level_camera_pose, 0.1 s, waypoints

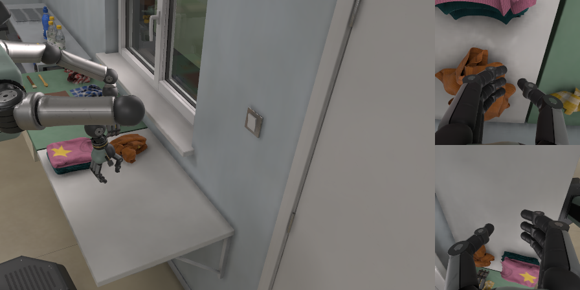R -302 1085 1350, 18 98 11, -78 21 -59, 47, tips 0 -34 145, 23 32 147, 0 31 147, -23 32 147. L -398 1211 1833, 1 100 0, -53 0 85, 20, tips 0 27 145, 23 -10 147, 0 -10 147, -23 -10 147. Base. Camera 2049, 7 55 83, 99 -12 0
R424771587518598511422521441047t500500500i500500500m500500500r500500500 L401803708501600500447500585020t500500500i500500500m500500500r500500500 B500500500

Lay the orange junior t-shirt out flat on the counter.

L402805707501600500447500585020t500501500m500499500 B500501500
